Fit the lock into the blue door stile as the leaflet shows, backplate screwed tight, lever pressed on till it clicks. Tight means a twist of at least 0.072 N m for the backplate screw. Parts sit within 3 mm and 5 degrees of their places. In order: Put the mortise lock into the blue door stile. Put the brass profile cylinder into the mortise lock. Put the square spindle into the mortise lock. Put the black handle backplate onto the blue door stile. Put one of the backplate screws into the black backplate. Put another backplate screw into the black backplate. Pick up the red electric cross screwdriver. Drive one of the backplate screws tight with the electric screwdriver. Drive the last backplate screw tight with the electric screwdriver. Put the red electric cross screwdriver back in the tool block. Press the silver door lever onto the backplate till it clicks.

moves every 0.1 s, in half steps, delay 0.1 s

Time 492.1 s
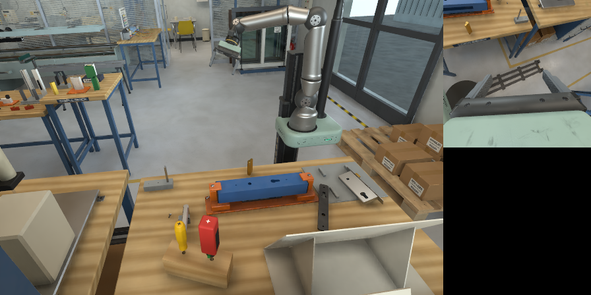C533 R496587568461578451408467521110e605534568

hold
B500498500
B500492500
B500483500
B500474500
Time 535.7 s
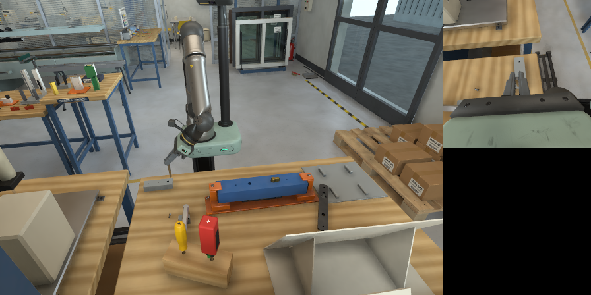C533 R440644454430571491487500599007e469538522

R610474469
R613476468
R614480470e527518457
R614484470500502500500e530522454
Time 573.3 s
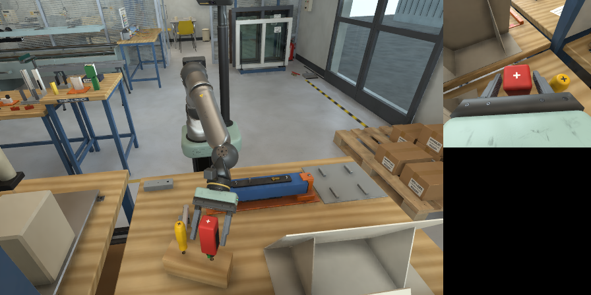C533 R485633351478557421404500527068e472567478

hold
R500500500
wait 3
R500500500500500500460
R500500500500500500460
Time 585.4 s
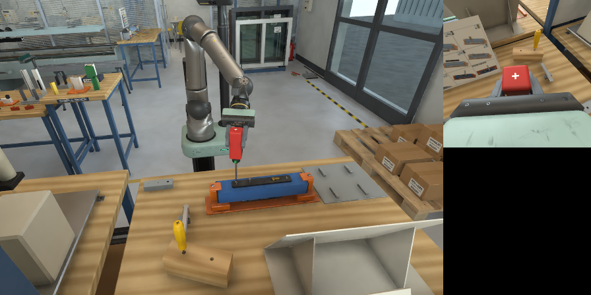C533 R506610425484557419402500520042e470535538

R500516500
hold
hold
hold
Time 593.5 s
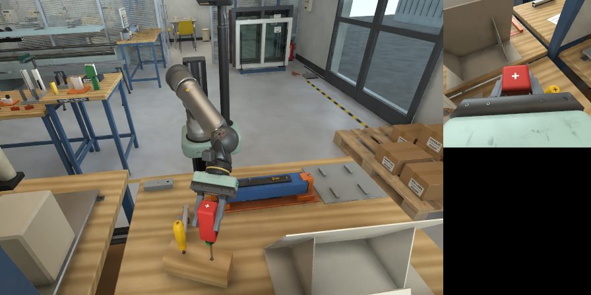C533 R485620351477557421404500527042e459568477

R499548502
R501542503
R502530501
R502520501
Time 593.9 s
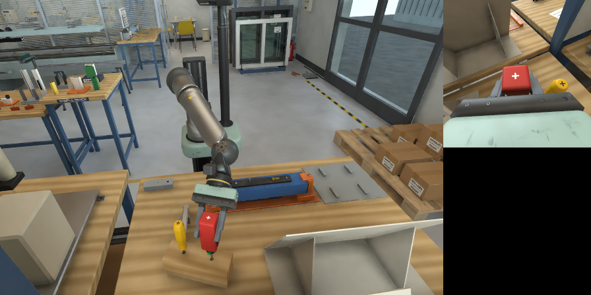C533 R485631351477557421404500527042e460570475

R500510500
hold
hold
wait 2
R502500501500500500520
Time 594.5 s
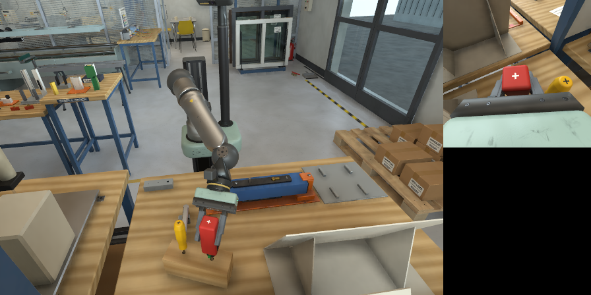C533 R485633351477557421404500527042e460571475

hold
R500498500
hold
hold
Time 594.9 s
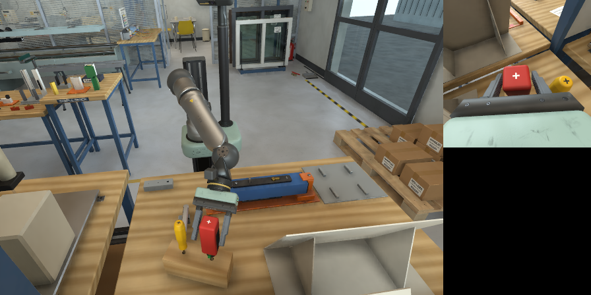C533 R485633351477557421404500527062e460571475

hold
R500478500
R500452500e490488509
R499426502e489484513
R497414503
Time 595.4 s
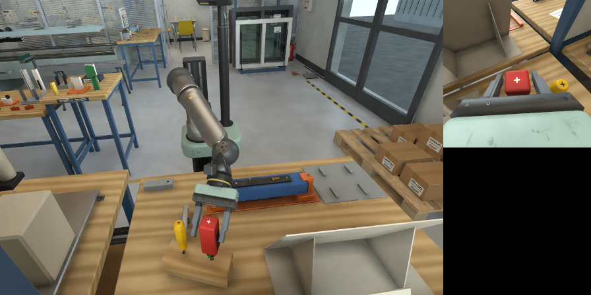C533 R485628351477557421404500527062e459570476

R494426521501498498500
R486454542503494499500
R475496567504490500500
R471532589507488498500
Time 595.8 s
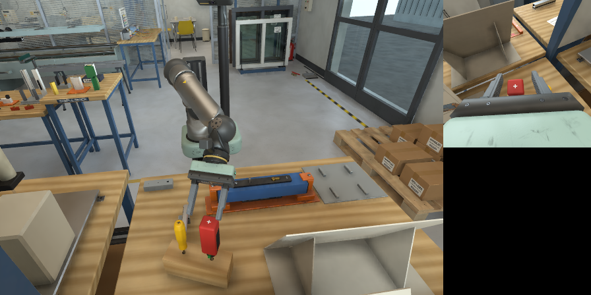C533 R483613356479557421403500525062e456562483

R466550601509488499500
R466560601509490499500e476454570
R467566599507490498500
R467570599509488499500
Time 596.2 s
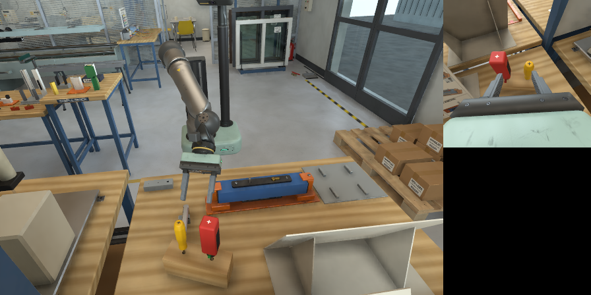C533 R476622377487562422401500517062e450550499

R467572599509488499500
R467574594509488499500
R468574595509488499500e470492534
R468574595509490499500e452500527
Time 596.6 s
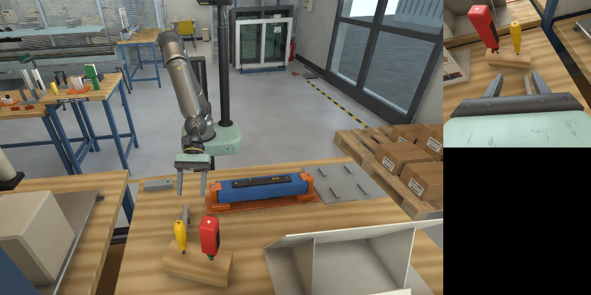C533 R469638399494566425400500507062e449544511

R469570589507490498500
R476562576506490500500
R481548557504492500500
R488532536503496499500
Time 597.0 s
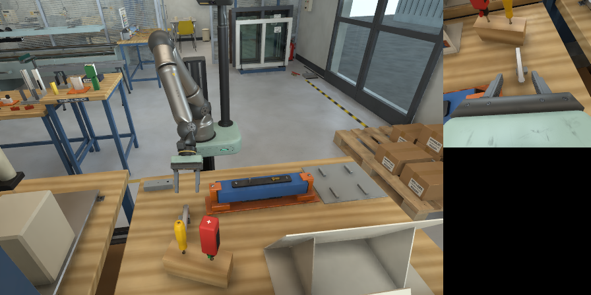C533 R462653419500570428400500500062e437545516

R493516519
hold
hold
hold
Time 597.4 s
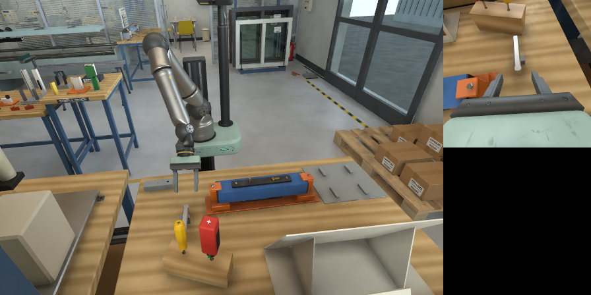C533 R461657424502570429400500498062e432546517

hold
R499514485502498501480
R499530470
R498540459
R499542457
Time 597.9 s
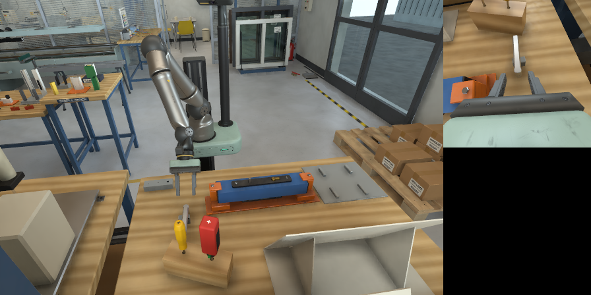C533 R460661420502571430400500497042e430549512

R500536461
R501526475
R500512489
R500504496
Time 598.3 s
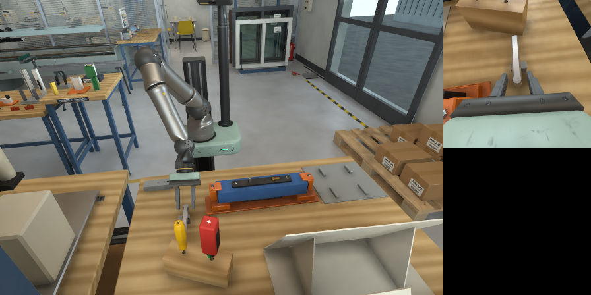C533 R460668412502571430400500497042e426557501

hold
hold
hold
R502500501500498500460
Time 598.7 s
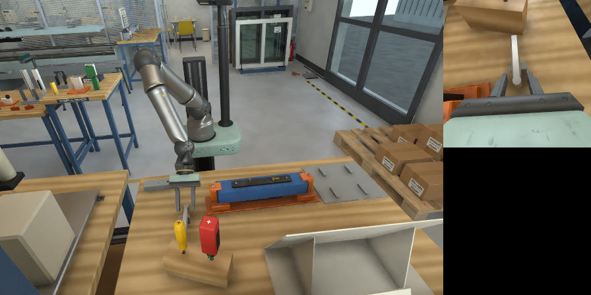C533 R460669412502571430400500497042e425558501

R502500501500498500460
R500500500500500500476
hold
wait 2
R500478500
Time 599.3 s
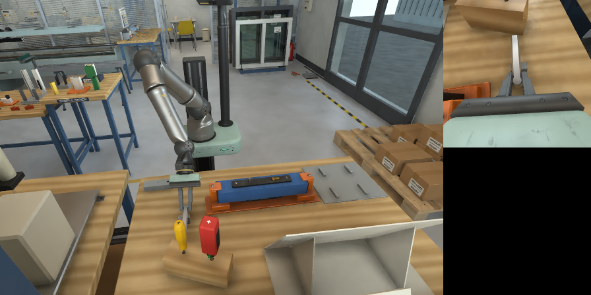C533 R460669412502571430400500496020e425558501

R500454500
R506430502
R518416504
R548416514500498500500
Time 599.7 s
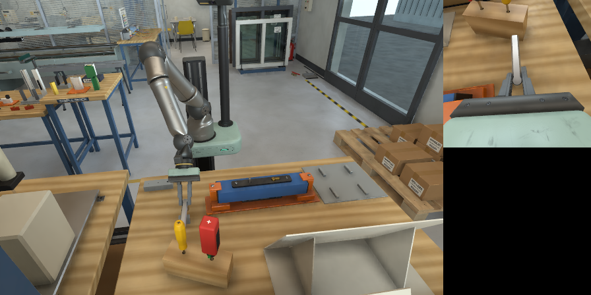C533 R461660412502571430400500496020e432551507

R574428524
R594442529499496502500
R602454530
R606466531500496500500
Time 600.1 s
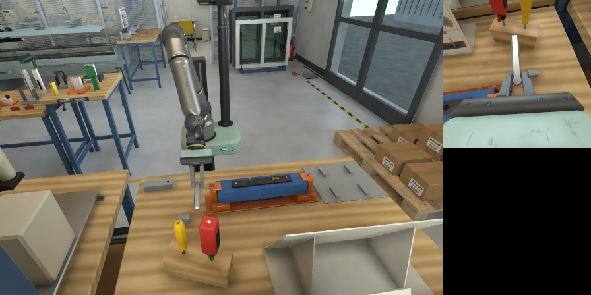C533 R476643417504571430400500494020e453539520

R608474532500496500500
R609480533500496500500
R609486533501494498500
R599494531
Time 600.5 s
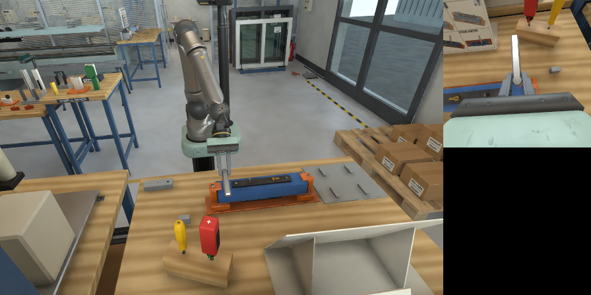C533 R500637424505571430400499492020e464537526

R586504526500496500500e508508473
R559516518
R533524510498498499500
R514516503
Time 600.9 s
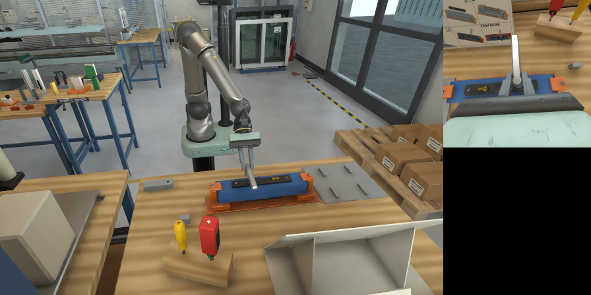C533 R519638430507571430401499489020e466538521

hold
hold
hold
hold
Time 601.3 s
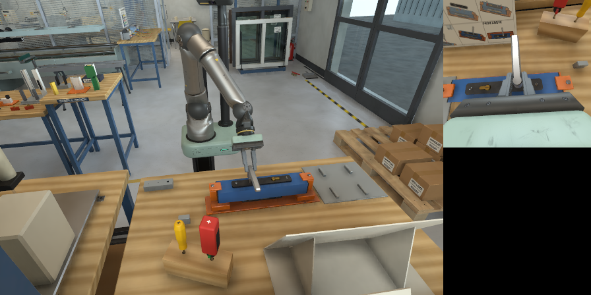C533 R521640430508571430401500488020e467539518

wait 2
R500504500
R500510500
R500512500
R500514500503500499500
